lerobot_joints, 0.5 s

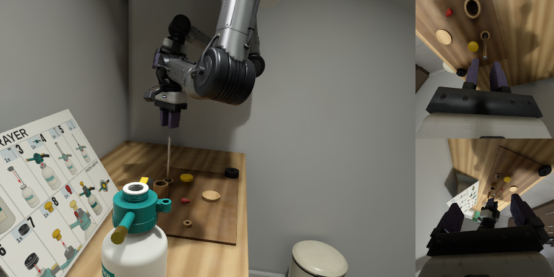R joints -22 14 -1 140 34 -101 -90, 262 -196 376, 16 39 -91, -92 -27 -28, 94. L joints 6 18 -65 108 13 -95 -65, 226 25 224, 0 1 -100, 75 -66 -1, 25. Torso joints 707. Base. Camera 134 919 450, -3 -96 -29, -100 1 8
{"right_j1.pos": -21.8, "right_j2.pos": 13.7, "right_j3.pos": -1.3, "right_j4.pos": 139.6, "right_j5.pos": 34.3, "right_j6.pos": -100.6, "right_j7.pos": -90.2, "right_grip.pos": 100, "left_j1.pos": 5.8, "left_j2.pos": 17.7, "left_j3.pos": -64.9, "left_j4.pos": 108.3, "left_j5.pos": 12.8, "left_j6.pos": -94.8, "left_j7.pos": -65.1, "left_grip.pos": 27, "t1.pos": 706.8, "forward.pos": 0.0, "left.pos": 0.0, "turn_left.pos": 0.0}

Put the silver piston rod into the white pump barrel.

{"right_j1.pos": -21.8, "right_j2.pos": 13.7, "right_j3.pos": -1.3, "right_j4.pos": 139.6, "right_j5.pos": 34.3, "right_j6.pos": -100.5, "right_j7.pos": -90.2, "right_grip.pos": 100, "left_j1.pos": 5.4, "left_j2.pos": 17.5, "left_j3.pos": -65.3, "left_j4.pos": 105.4, "left_j5.pos": 12.2, "left_j6.pos": -91.5, "left_j7.pos": -65.4, "left_grip.pos": 27, "t1.pos": 706.7, "forward.pos": 0.0, "left.pos": -0.1, "turn_left.pos": 0.0}
